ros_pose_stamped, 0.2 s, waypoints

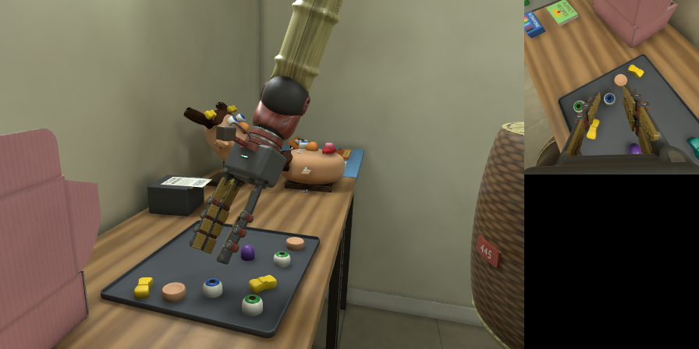R 629 -20 85, 40 39 -83, 70 -71 1, 48. Camera 533 557 360, 4 -97 -26, -100 -4 0
pose: {position: {x: 0.6293, y: -0.0195, z: 0.0851}, orientation: {x: -0.884, y: -0.364, z: -0.273, w: 0.109}}
gripper: {position: 0.0477}

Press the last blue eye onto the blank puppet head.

pose: {position: {x: 0.6331, y: -0.0072, z: 0.0754}, orientation: {x: -0.879, y: -0.375, z: -0.271, w: 0.113}}
